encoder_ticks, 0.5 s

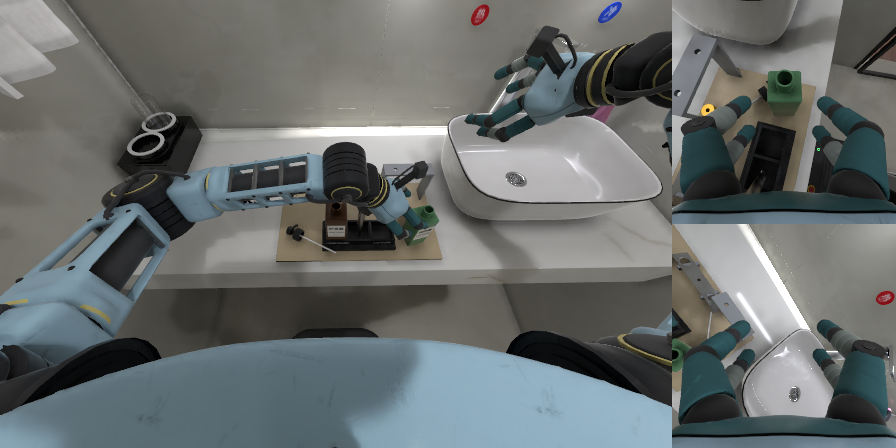R joints 27 66 2 128 -108 81 -115, 501 -288 327, 73 24 -64, 65 -53 54, 69, tips 19 -43 131, 19 42 132, -19 42 132, -19 -43 132. L joints 68 16 -80 110 -121 60 -73, 386 -162 152, 17 -65 -74, -97 -24 0, 68, tips 19 42 131, 19 -42 131, -19 -42 131, -19 42 131. Torso joints 630. Camera 120 -3 563, 50 -1 -86, -2 -100 0
2360,2799,2076,3508,815,2972,743,69,19,-43,131,19,42,132,-19,42,132,-19,-43,132,2817,2225,1140,3298,674,2732,1213,68,19,42,131,19,-42,131,-19,-42,131,-19,42,131,630

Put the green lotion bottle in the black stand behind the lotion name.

2360,2799,2076,3508,815,2972,742,69,19,-43,131,19,43,132,-19,43,132,-19,-43,132,2791,2162,1106,3210,632,2693,1209,68,19,42,131,19,-41,131,-19,-42,131,-19,42,131,630
